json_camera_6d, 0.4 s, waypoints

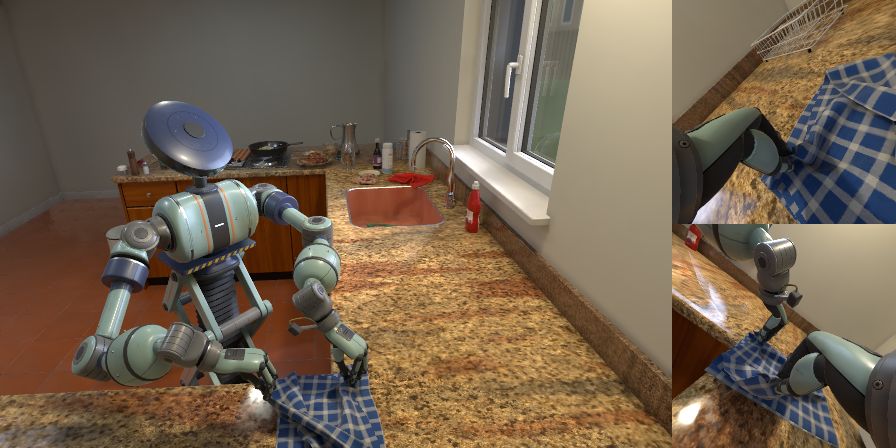R -153 359 914, 37 85 39, 93 -37 -6, 0, tips 16 39 126, 20 52 126, 8 51 127, -12 47 121. L 36 370 1004, 6 92 38, -90 -12 42, 0, tips 16 -37 126, 21 -51 126, 5 -51 126, -12 -47 122. Camera 771, -3 -92 -39
{"right": {"position": [-0.153, 0.359, 0.914], "rotation": [-0.089, -0.382, 0.920, 0.927, -0.370, -0.065], "gripper": 0.000, "thumb": [0.016, 0.039, 0.126], "index": [0.020, 0.052, 0.126], "middle": [0.008, 0.051, 0.127], "ring": [-0.012, 0.047, 0.121]}, "left": {"position": [0.036, 0.370, 1.004], "rotation": [-0.433, 0.369, -0.823, -0.900, -0.119, 0.420], "gripper": 0.000, "thumb": [0.016, -0.037, 0.126], "index": [0.021, -0.051, 0.126], "middle": [0.005, -0.051, 0.126], "ring": [-0.012, -0.047, 0.122]}}

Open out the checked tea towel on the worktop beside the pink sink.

{"right": {"position": [-0.153, 0.358, 0.914], "rotation": [-0.086, -0.382, 0.920, 0.930, -0.362, -0.064], "gripper": 0.000, "thumb": [0.019, 0.077, 0.107], "index": [0.019, 0.033, 0.116], "middle": [0.005, 0.038, 0.120], "ring": [-0.012, 0.047, 0.121]}, "left": {"position": [0.034, 0.380, 1.008], "rotation": [-0.433, 0.368, -0.823, -0.899, -0.117, 0.422], "gripper": 0.001, "thumb": [0.019, -0.075, 0.107], "index": [0.019, -0.031, 0.117], "middle": [0.005, -0.040, 0.120], "ring": [-0.012, -0.047, 0.122]}}
